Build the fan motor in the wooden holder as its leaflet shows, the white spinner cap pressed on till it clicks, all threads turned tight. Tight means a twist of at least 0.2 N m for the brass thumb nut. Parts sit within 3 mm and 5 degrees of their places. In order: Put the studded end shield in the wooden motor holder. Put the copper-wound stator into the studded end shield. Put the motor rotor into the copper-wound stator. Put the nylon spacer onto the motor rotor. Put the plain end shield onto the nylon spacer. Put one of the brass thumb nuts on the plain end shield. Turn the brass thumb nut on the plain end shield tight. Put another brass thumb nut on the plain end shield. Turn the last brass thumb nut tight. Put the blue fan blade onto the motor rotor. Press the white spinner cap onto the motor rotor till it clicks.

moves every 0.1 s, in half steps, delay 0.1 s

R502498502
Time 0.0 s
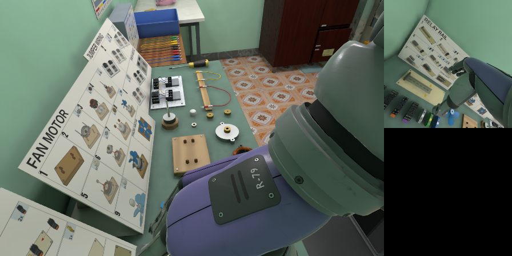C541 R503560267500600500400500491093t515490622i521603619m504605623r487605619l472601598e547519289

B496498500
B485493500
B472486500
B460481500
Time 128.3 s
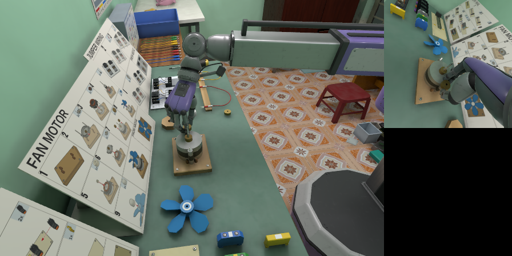C541 R489614384500600500453500412021t515529623i524564623m507564624r491532578l482532570e523565409

R504498500500578500500t502514495i499493498m499494497r500499496l501500497
R502498502500580502500t503519493i499491498m499491496l502499496
R502496502500582502500t503517494m499490496r500499496
R502496500502582502500r500499496l502499496
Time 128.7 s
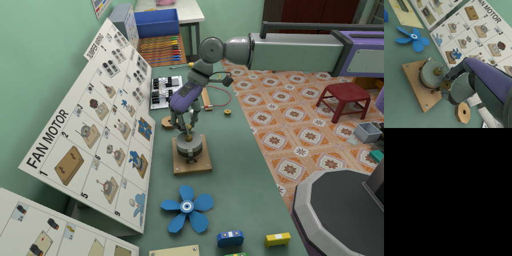C541 R489614384501600499414500449017t514530621i524562623m506564623r491531575l483531567e535566403

R502496500502582502500i498491498r500499496l501499496
R502496500502580502500t504517494r500499496
R502496500502582500500t505517494r500499496l501499496
R500496500502582500500r500499496l501500497
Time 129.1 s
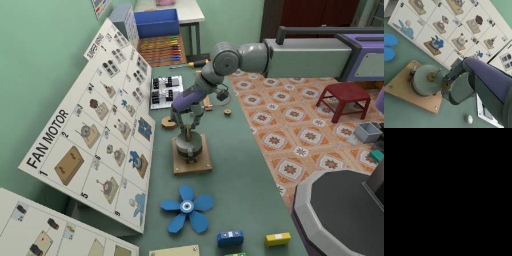C541 R489614384500600499400500504017t512531621i524561623m506563623r492529572l483530562e542566391

R500496500502582500500
R500496502502578502500t507517494r500499496l500501498
R500496502502562502500
R500496500502542500500t509517494r500500496l500501498
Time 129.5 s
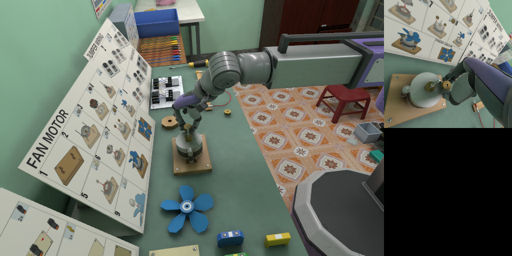C541 R489614384499600499417500556016t511531621i524560622m506563623r492528568l484530559e540566377

R500496502500530498500
R502496502500528500500
R502496502502528500500t510518494r500500497
R502498502500496500500
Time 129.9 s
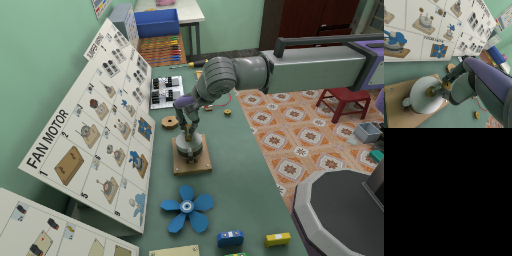C541 R489614384499600500431500573016t511531621i524560622m506563623r492529566l483531557e536566372

hold
hold
hold
hold
R500496500500498500500t507514495i498494498m500493497
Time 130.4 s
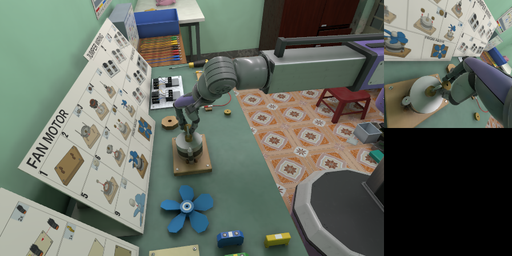C541 R489614384499600500428500569016t513530622i524560622m506563623r492528565l483531556e537566373

R500496502500490498500t503505499i499498500m500498499r500500499
R500496502500458498500t500499500i500501500m500501500r500500501
R502494502500422500500r499500500
R502494502500404502500i500501500m500501500r500500499
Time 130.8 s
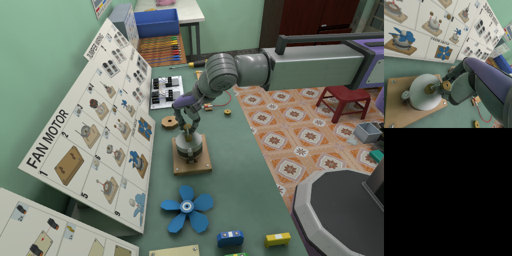C541 R489614384501600500415501553020t513528622i524561623m506564623r492528565l483531556e538565375

R502496504500400502500t499500500i500501500m500501500r500500499
R502498504498400500500t499498500i500503501m500503500
R502498504498398500500t500495499i500508500m500505500r500500503l500499503
R502498504498398500500i500509500r500501506l499500505
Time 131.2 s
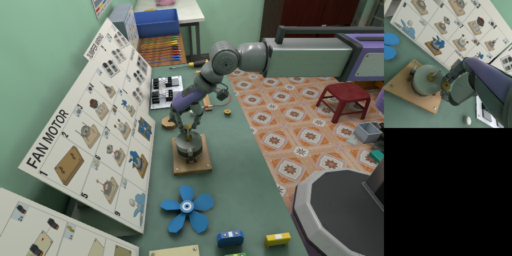C541 R489614384501600501401501486023t513527622i524564623m506566623r492528565l483531557e541565391

R502500504496404500500t502498500i500506500l499501510
R502500502496438500500t502501500i500501499
Rt501502501r499502507
R502498500498496500500r499502505
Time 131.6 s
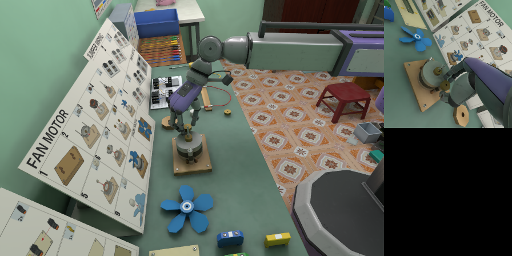C541 R489614384500600501423500436031t515524622i524570623m506570623r492529572l482531565e534565403

Rr499501503l500501502
R502498502r500501502l500501504
hold
Rl500500502
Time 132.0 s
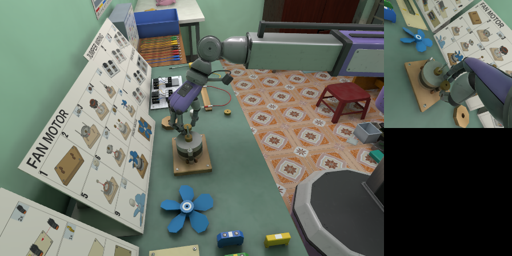C541 R489614384500600500423500436030t515525622i524570623m506570623r491531577l482532569e533565404

R502498502l500500501
Rl500500501
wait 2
R504498500
Rt500503500m501499500
Rt500506500i500497500m501495500
R502498502i500493500
